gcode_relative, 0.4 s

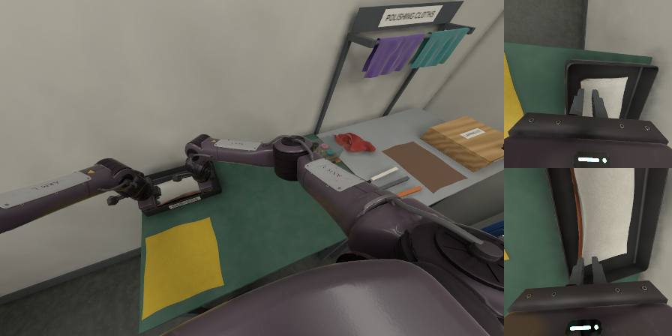R 624 -12 48, 31 0 -95, 95 -1 31, 14. L 626 196 47, 31 -1 -95, 95 -1 31, 14. Base. Camera 130 -28 683, 60 -25 -76, -38 -92 0

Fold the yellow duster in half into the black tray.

T1 G91 G1 X-8.7 Y0.0 Z26.8
T2 G91 G1 X-8.9 Y0.2 Z26.6
